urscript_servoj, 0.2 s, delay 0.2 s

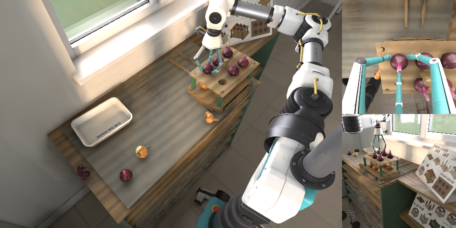R joints 91 83 -83 100 -90 96 -30, 440 -448 174, 0 0 -100, -68 -73 0, 49, tips 0 -30 199, 27 15 199, -27 16 199. Torso joints 364. Base. Camera 136 308 969, 32 -46 -83, -83 -56 -1
servoj([1.5818, 1.4414, -1.4521, 1.7452, -1.5637, 1.6683, -0.5218])
rq_move(184)
set_thumb([0.000, -0.030, 0.199])
set_index([0.027, 0.015, 0.199])
set_middle([-0.027, 0.016, 0.199])
set_torso([0.364])
set_base([0.000, 0.000, 0.0000])

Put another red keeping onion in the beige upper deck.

servoj([1.5810, 1.4388, -1.4523, 1.7453, -1.5647, 1.6673, -0.5184])
rq_move(181)
set_thumb([0.000, -0.032, 0.199])
set_index([0.028, 0.016, 0.199])
set_middle([-0.028, 0.016, 0.200])
set_base([0.000, 0.000, 0.0001])
